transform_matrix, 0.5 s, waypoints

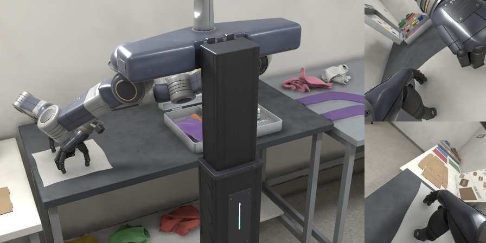R 353 366 20, 0 0 -100, 1 100 0, 71, tips 15 4 125, 24 90 126, 7 90 125, -10 40 66, -21 39 60. L 515 365 20, -1 0 -100, 2 100 0, 71, tips 15 -4 124, 23 -90 125, 6 -90 125, -10 -40 66, -22 -39 60. Base. Camera -1145 629 924, 81 -38 -45, -44 -90 -3
right matrix: -1.000 0.013 -0.003 0.353 0.013 1.000 0.003 0.366 0.003 0.003 -1.000 0.020; gripper: 0.071; thumb: 0.015 0.004 0.125; index: 0.024 0.090 0.126; middle: 0.007 0.090 0.125; ring: -0.010 0.040 0.066; little: -0.021 0.039 0.060
left matrix: -1.000 0.019 -0.014 0.515 0.019 1.000 0.001 0.365 0.014 0.001 -1.000 0.020; gripper: 0.071; thumb: 0.015 -0.004 0.124; index: 0.023 -0.090 0.125; middle: 0.006 -0.090 0.125; ring: -0.010 -0.040 0.066; little: -0.022 -0.039 0.060
base: 0.000 0.000 0.000

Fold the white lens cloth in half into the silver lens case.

right matrix: -1.000 0.013 -0.003 0.353 0.013 1.000 0.003 0.366 0.003 0.003 -1.000 0.011; index: 0.024 0.089 0.126; little: -0.021 0.039 0.059
left matrix: -1.000 0.019 -0.016 0.514 0.019 1.000 -0.008 0.365 0.016 -0.009 -1.000 0.011; middle: 0.006 -0.089 0.125; little: -0.021 -0.039 0.060
